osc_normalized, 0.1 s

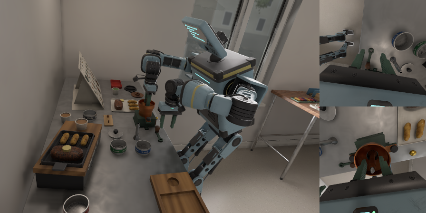R 482 -8 136, 1 0 -100, -7 -100 0, 36. L 446 226 123, 1 0 -100, 100 -7 1, 46. Base. Camera 858 1019 637, -37 -83 -43, -93 33 16

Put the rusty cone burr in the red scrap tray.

[0.000, 0.000, -0.003, 0.000, 0.000, 0.000, 1.00, 0.000, 0.000, 0.000, 0.000, 0.000, 0.000, 0.17, 0.000, 0.000, 0.000]
